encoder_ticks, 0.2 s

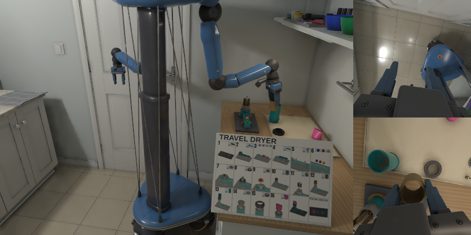R joints 43 4 107 0 -97 -3, 393 -500 1004, 18 -16 -97, -64 -77 0, 50. L joints 90 0 110 0 -110 -60, 80 564 990, 0 0 -100, 50 -87 0, 56. Torso joints 837. Base. Camera -1067 -945 1547, 70 58 -42, 64 -77 0
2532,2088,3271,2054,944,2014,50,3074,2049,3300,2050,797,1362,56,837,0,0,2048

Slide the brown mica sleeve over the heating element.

2452,2039,3374,2068,906,1985,40,3074,2049,3299,2051,797,1362,56,837,0,0,2048
